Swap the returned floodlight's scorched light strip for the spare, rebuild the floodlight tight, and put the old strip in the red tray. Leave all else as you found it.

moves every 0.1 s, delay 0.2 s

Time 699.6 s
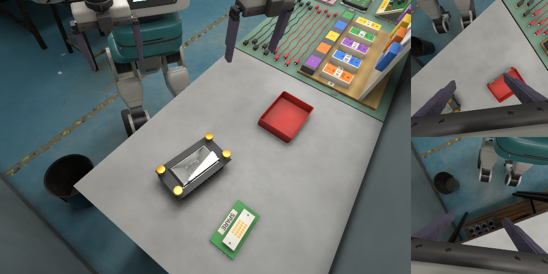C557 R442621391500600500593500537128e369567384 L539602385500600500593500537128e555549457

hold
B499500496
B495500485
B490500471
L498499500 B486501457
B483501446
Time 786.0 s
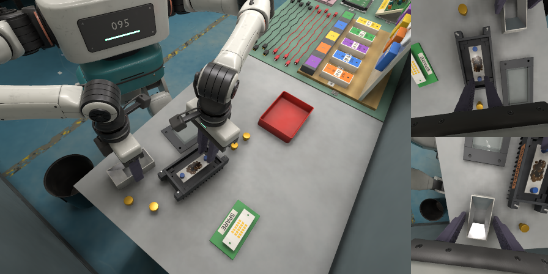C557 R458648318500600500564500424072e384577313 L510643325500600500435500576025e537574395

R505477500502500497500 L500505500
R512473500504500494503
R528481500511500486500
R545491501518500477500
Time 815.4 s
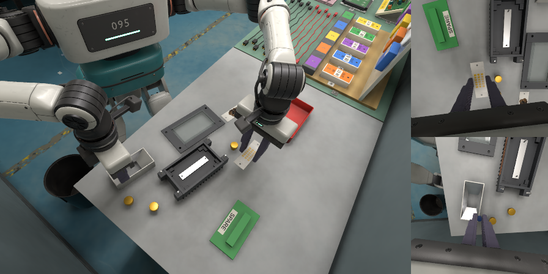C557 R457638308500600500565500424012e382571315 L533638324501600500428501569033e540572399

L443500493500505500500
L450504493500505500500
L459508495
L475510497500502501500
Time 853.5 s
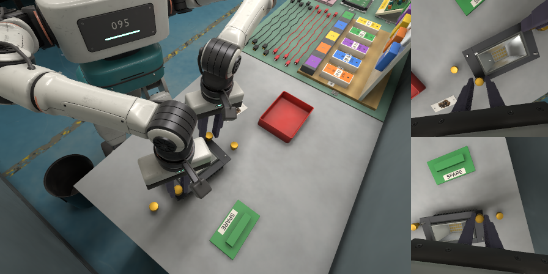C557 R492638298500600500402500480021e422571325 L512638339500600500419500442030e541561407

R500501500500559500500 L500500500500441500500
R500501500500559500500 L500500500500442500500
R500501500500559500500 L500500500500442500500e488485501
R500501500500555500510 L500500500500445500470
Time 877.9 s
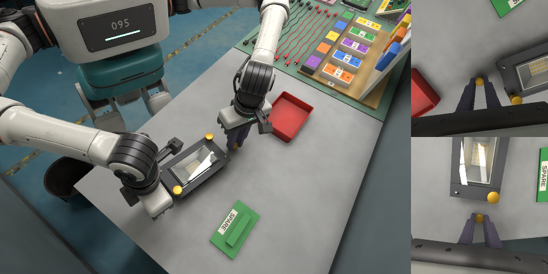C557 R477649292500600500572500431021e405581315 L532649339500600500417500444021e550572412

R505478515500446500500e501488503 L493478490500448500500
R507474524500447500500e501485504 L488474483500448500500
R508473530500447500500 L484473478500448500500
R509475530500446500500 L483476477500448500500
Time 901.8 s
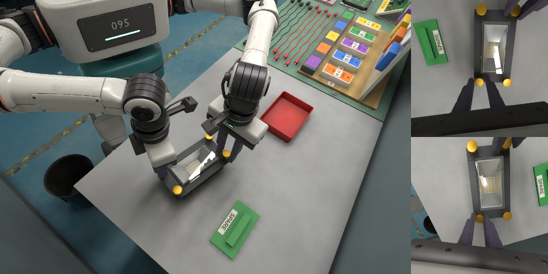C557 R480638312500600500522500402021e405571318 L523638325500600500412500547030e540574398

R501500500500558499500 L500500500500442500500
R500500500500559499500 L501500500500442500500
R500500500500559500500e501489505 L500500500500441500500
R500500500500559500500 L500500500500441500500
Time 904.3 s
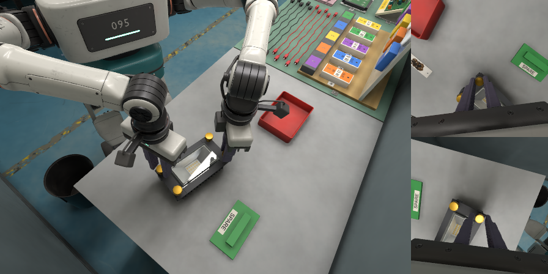C557 R480638312500600500405500533030e406561323 L523638325500600500504500400021e537567398

R500500500500441500500
R499500499500441500500
R500501500500442500500
R500500500500442500500
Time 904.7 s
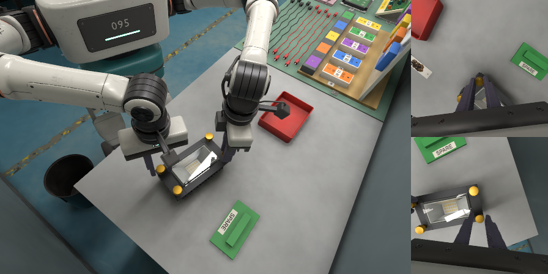C557 R480638312500600500416500446030e406566320 L523638325500600500504500400021e537567399

R500500500500441500500e498507497
R500500500500441499500
R500500500500441500500
R500500500500441500500
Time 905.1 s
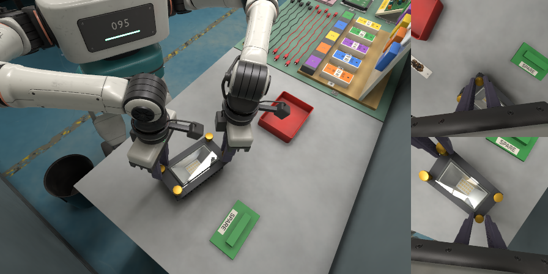C557 R480638312500600500489500401030e405570318 L523638325500600500504500400021e537567399

R501500500500441500500
R500500500500442500500e500505498
R500501500500442500500
R500500500500441500500
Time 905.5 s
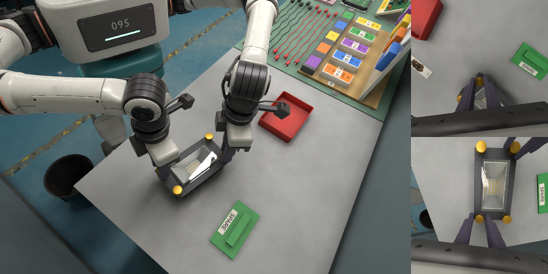C557 R480638312500600500578500437030e405573317 L523638325500600500504500400021e537567399

R500500500500441500500
R500500500500441500500
R500500500500441500500e501504499
R500500500500442500500
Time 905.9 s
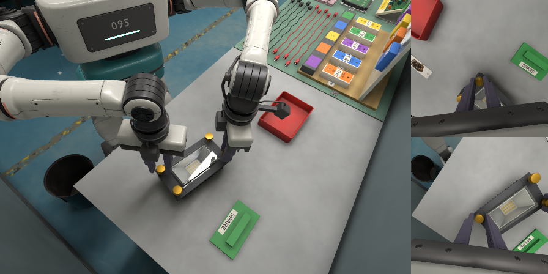C557 R480638312501600500599499511030e405577316 L523638325500600500504500400021e537567399

R500500500499442500500
R500500500499445500470 L500500500500504500500
R500500500500462501500 L500500500500523500500
R499500500500482501500 L500500500500544500500
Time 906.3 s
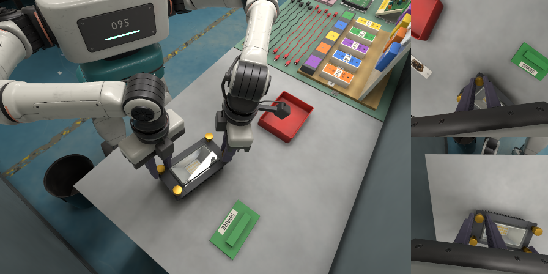C557 R480638312501600500555500583030e405579315 L523638325500600500502500400021e537567399

R500500500500494500500 L500500500500554500500e501504500
L500500500500556500500
L500500500500556500500
L500500499499556500500
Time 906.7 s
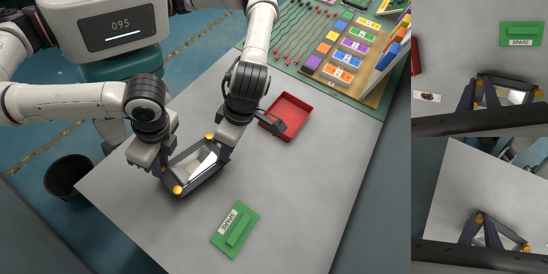C557 R480638312500600500541500591021e406580315 L523638325500600500433500426021e538570398

L500500499499556500500
L500500499500556500500
L500500500500556500500
R500500500500504500500 L500500500500556500500
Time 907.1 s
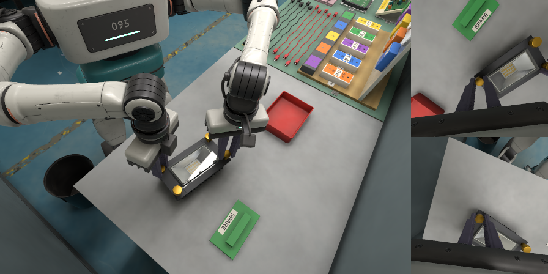C557 R480638312500600500541500591021e406580315 L523638325500600500400500501021e539573398

R500500500500524500500e499495501 L500500500500556500500e502504500
R500500500500545500500 L500500500500556500500
R500500500500553500500 L499500500500556500500
R500500500500555500500 L499500500500556500500
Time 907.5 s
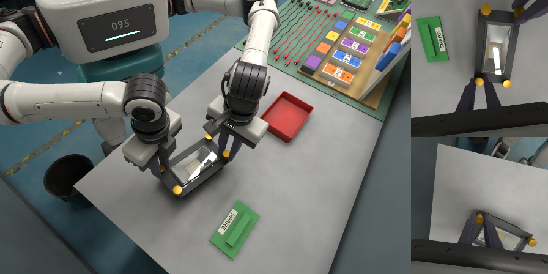C557 R480638312500600500570500571021e406578316 L523638325500600500435500576021e540575398

R500500500500556500500 L499500500500556500500
R500500500500556500500e500492502 L499500500500556500500e500502500
R500500500500556500500 L499500500500556501500
R500500500500556500500 L499500500500556500500
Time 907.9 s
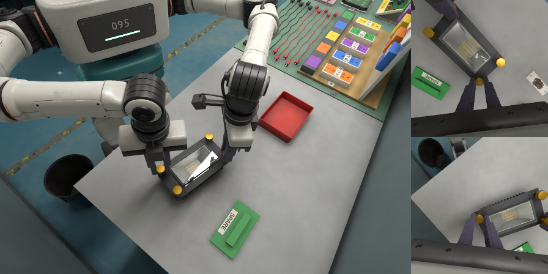C557 R480638312500600500600500495021e405576316 L523638325500600500515500599021e541577398

R500500500500556500500 L499500500500556500500
R500500500500556500500 L499500500500552500500
R500500500500556500500e500490503 L500500500501533500500
R500500500500555500500
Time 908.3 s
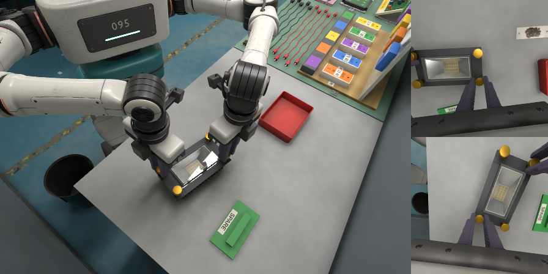C557 R480638312500600500562500421021e405573317 L523638325500600499582500557021e541579397

R500500500500555500500 L500500500500503500500
R500500500500556500500
R500500500500556500500
R500500500500556500500
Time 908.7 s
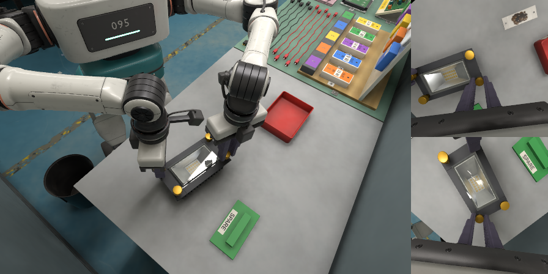C557 R480638312500600500482500402021e405570318 L523638325500600500588500548021e541579397

R500500500500556500500e502489505
R500500500500556500500
R500500500500556500500
R500500500500555500500
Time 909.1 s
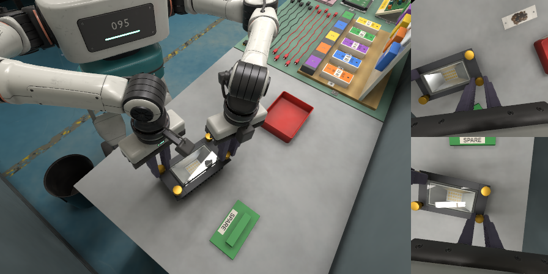C557 R480638312500600500414500449021e406565320 L523638325500600500588500548021e541579397

R500500500500555500500
R500500500500556500500e503488507
R500500500500556500500
R500500500500553500500
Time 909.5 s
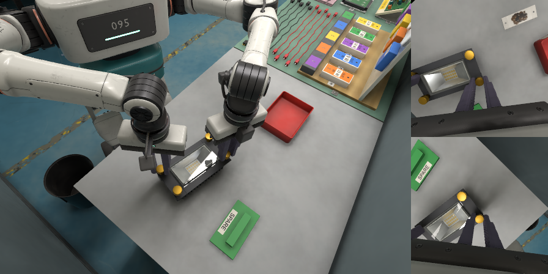C557 R480638312500600500408500540021e406561323 L523638325500600500588500547021e541579397

R500500500500533500500
R500500500500512500500
hold
hold
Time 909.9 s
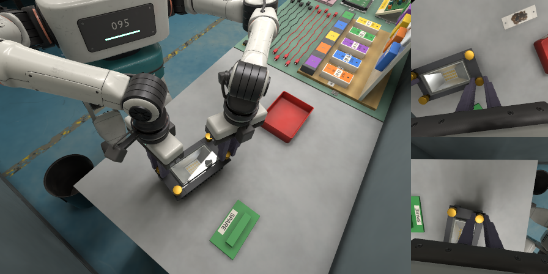C557 R480638312500600500431500572021e407559324 L523638325500600500588500547021e541579397

R500500500500519500500 L500500500500519500500
R500500500500535500500 L500500500500534500500
R501501500500526500500 L500500501500525500500
L499500501500510500500
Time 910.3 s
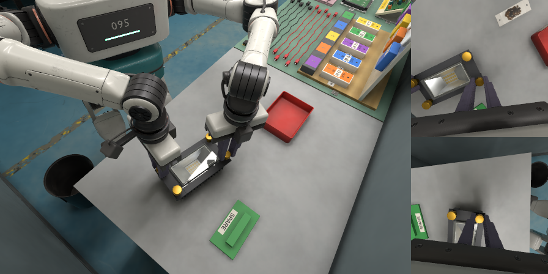C557 R480638313500600500452500588021e407557325 L523638325500600500597500524021e541580397

R500501499500502500500
hold
R500501499500500500511 L499501500500500501511
hold
hold
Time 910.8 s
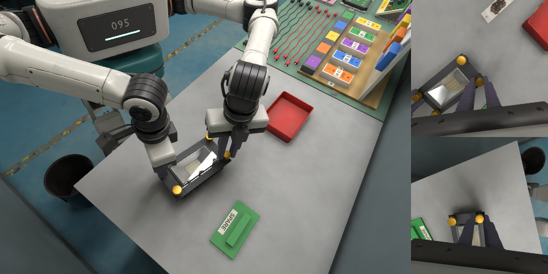C557 R480638313500600500459500591021e408557326 L523638325500600500599500516021e542580397

hold
L500500500
hold
R500499501500497500500
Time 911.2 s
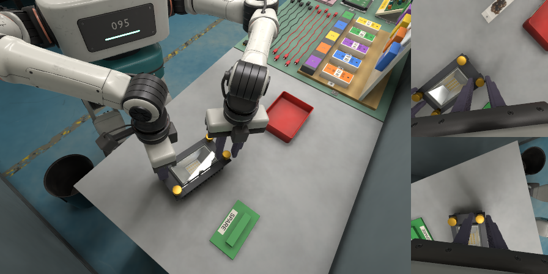C557 R480639312500600500459500591032e408557326 L523638325500600500599500516032e542580397

R500497501500479500500 L500494500
R500495500500460500500 L501487501500498500500
R500492499500452500500 L502483508500490499500
R499490499500451500500 L505485517501480499514
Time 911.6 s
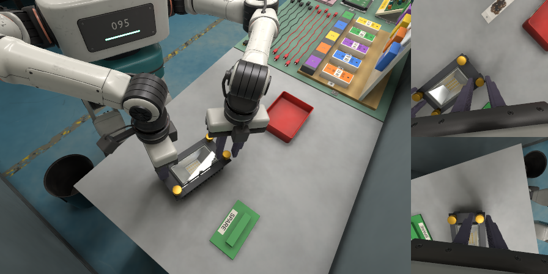C557 R480637312500600500433500574032e407558325 L523635325499600500599501517032e541579397

R497487497500451500500e495502498 L509495528500467500500e520492523
R495485493500450500500 L512506536500456501500e527496532
R493484489500450500500 L514512541500450501500e528500535
R490487486500451500500 L513513542501448500500e526501538
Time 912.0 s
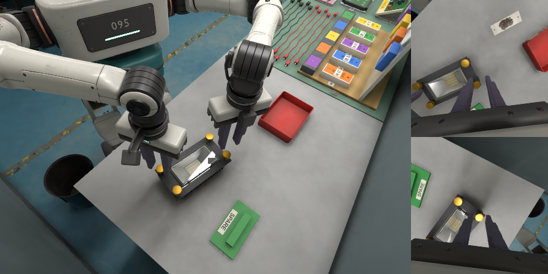C557 R479633311500600500402500518032e405560323 L526632334501600499585500552036e549576408

R487489482500451500500 L513514543501448500500e523502538
R485491478500450500500 L514514543501447501500e520503538
R484493477500450500500 L514513542500447501500e518504540
R483493476500451500500 L513514541500449500500e515505540
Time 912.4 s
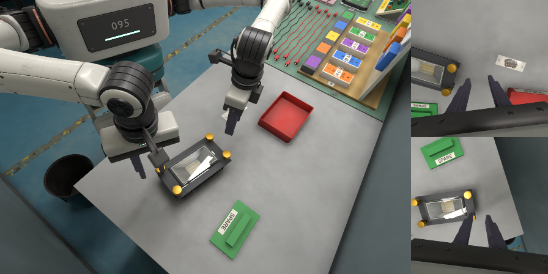C557 R475627304500600500416500445032e401563320 L530638353501600500523500597046e558577426

R484493478500451500500 L512515538501453500500e512507537
R486494480500450500500 L510515532501460501500e509508532
R488495483499450500500 L506513521501473501500
R491496486499450500500 L503510511501486500500
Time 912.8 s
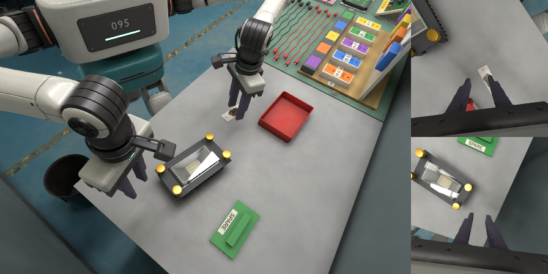C557 R468624294500600501476501403032e398567318 L535645371500600499451501587046e563580443

R493498490500450500500 L501506504501494500500
R496498494500454500500
R498499498500472500500 L500500500500500500500
R500500500499490501500
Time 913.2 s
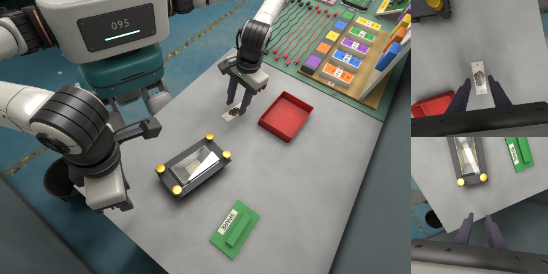C557 R465622288501600500549500413032e397569317 L536648375500600500435500576046e564581445

hold
R500500500500500500500
R500500500
L500501500
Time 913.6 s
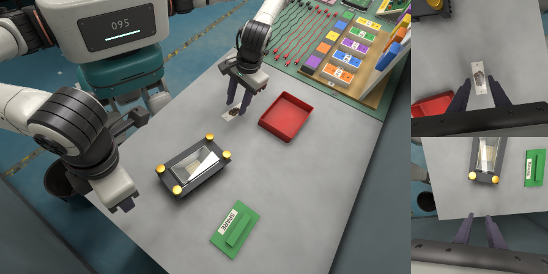C557 R465622288500600500563500423032e397569317 L536648375500600500435500576046e564581445

L501506500
L501512501
L501512501
L500509500
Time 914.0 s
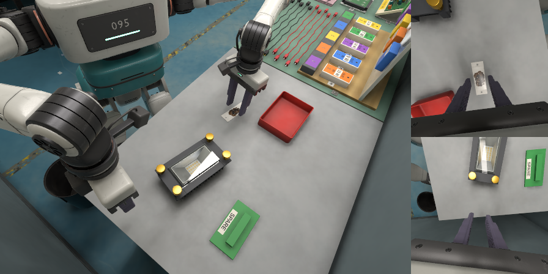C557 R465622288500600500563500422032e397569317 L536650375500600500435500576046e564582445

L500505500
hold
L500500500500500500483
hold
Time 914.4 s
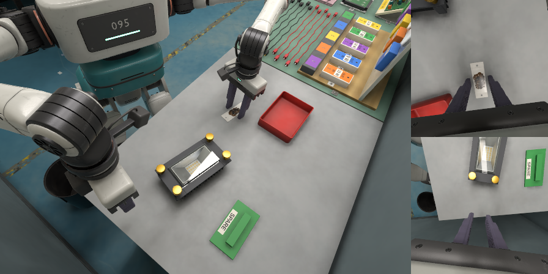C557 R465622288500600500563500422032e397569317 L536653376500600500435500576046e564583445

hold
hold
hold
hold
hold
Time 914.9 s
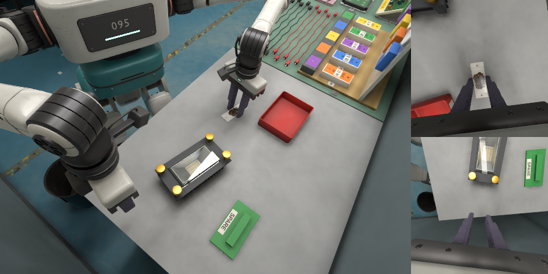C557 R465622288500600500563500422032e397569317 L536653376500600500435500576033e564583445

L500501500500500500494
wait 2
L500494500
L502487500
L509481498500499500500
L519479496500498500500
L533484493500496500500
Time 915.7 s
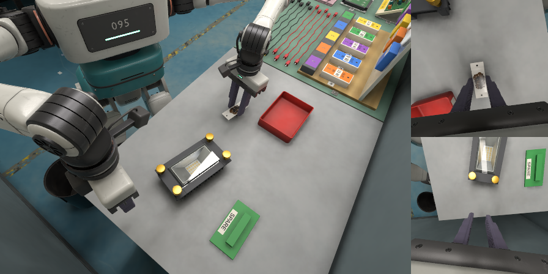C557 R465622288500600500563500422032e397569317 L539647375500600500434500575033e564582446

L545490491500495500500
L552494490500494499500e500499502
L553496490500494499500e499497498
L552497490500494499500
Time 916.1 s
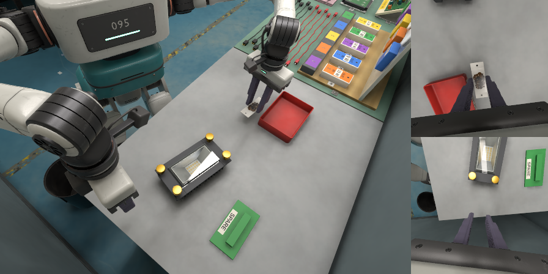C557 R465622288500600500563500422032e397569317 L556643373499600500429499571033e564581447

L548497490500495499500
L535498492500496499500
L522499495
L511499498499499498500
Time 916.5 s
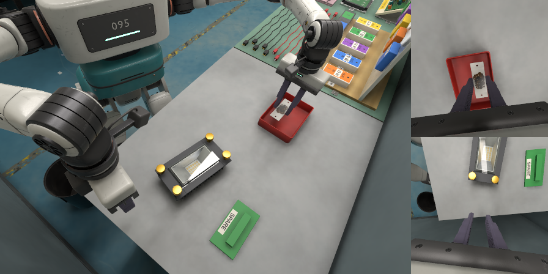C557 R465622288500600500563500422032e397569317 L576642370499600500424499565033e563581443

hold
hold
hold
L500507499
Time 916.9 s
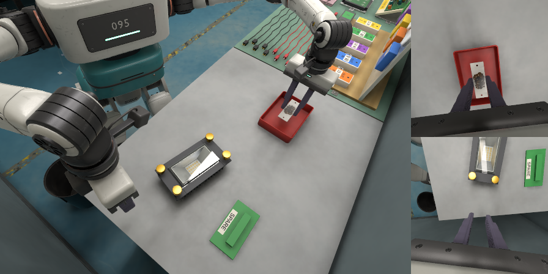C557 R465622288500600500563500422032e397569317 L579642370500600500423501564033e563581443

L499515499
L499521500
L499523500
L499517500
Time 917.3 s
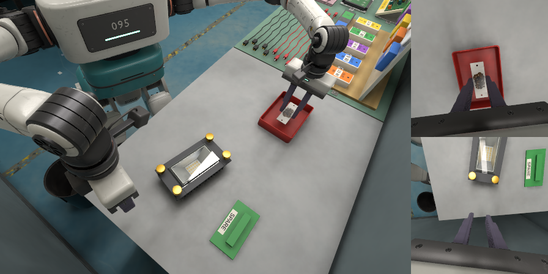C557 R465622288500600500563500422032e397569317 L579647369500600500423500564033e564583443

L500509500500500501513
hold
hold
hold
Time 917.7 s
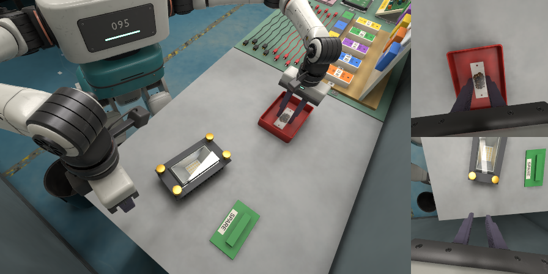C557 R465622288500600500563500422032e397569317 L579652370499600500423500564033e564585443

hold
hold
L500493500
L499485500
L498473501
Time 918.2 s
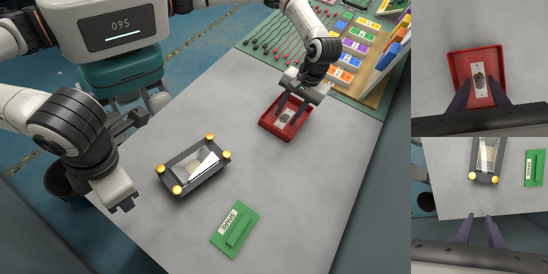C557 R465622288500600500563500422032e397569317 L579651370499600500423500564046e564585443

L496463502
L488459506e497483504
L478460511e497482508
L470464516
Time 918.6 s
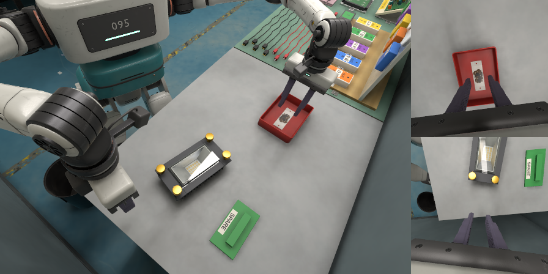C557 R465622288500600500563500422032e397569317 L576636371499600499423500564046e563579444

L466469517
L472477514501500500500
L482485509
L491493504
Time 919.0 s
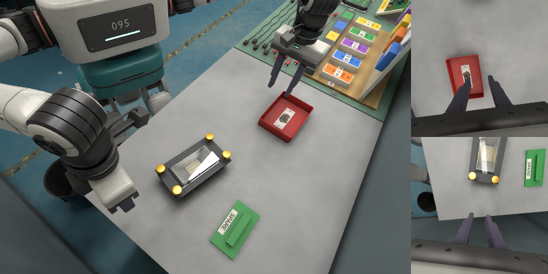C557 R465622288500600500563500422032e397569317 L563622376501600500423501564046e562575449

hold
hold
hold
hold
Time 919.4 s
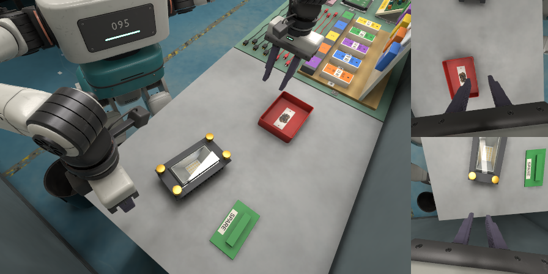C557 R465622288500600500563500422032e397569317 L560621377500600500423500564046e562574449

hold
hold
hold
hold
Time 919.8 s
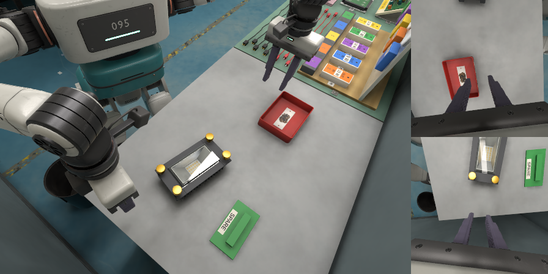C557 R465622288500600500563500422032e397569317 L560621377500600500423500564046e562574449

hold
hold
hold
hold
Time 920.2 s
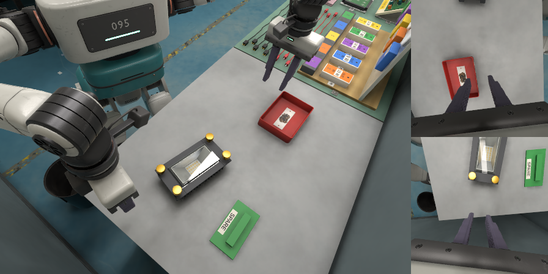C557 R465622288500600500563500422032e397569317 L560621377500600500423500564046e562574449

done
